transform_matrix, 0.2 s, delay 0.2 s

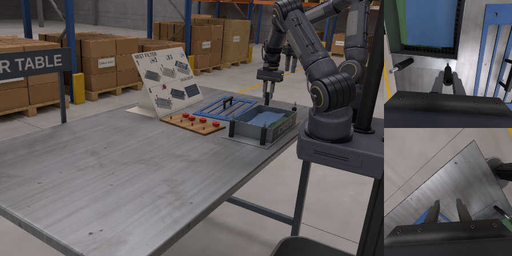R 389 -414 192, 0 0 -100, -82 57 0, 38. L 400 -160 101, 0 0 -100, 100 0 0, 19. Base. Camera -144 1409 491, 49 -81 -33, -85 -53 5
right matrix: -0.574 -0.819 0.004 0.389 -0.819 0.574 0.002 -0.414 -0.004 -0.002 -1.000 0.192; gripper: 0.038
left matrix: 0.000 1.000 -0.001 0.400 1.000 0.000 -0.001 -0.160 -0.001 -0.001 -1.000 0.101; gripper: 0.019
base: 0.000 0.000 0.000

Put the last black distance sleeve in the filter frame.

left matrix: 0.000 1.000 -0.001 0.400 1.000 0.000 0.000 -0.159 0.000 -0.001 -1.000 0.090; gripper: 0.009
